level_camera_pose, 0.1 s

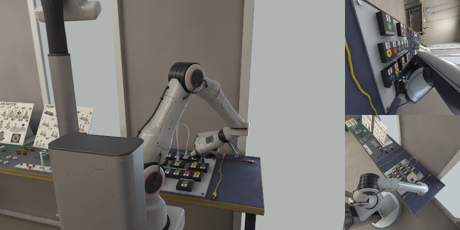R 149 557 1214, -4 74 67, -100 1 -6, 8, tips 24 46 155, 25 89 157, 9 61 103, -14 57 90, -31 56 80. Base. Camera 1477, -1 26 97, 100 2 0
R537639553496574567400501494008t500500500i500500500m500500500r500500500l500500500 B500500500

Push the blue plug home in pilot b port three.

R537639554496577564400499494007i500499500m500500501r500500503l500500502
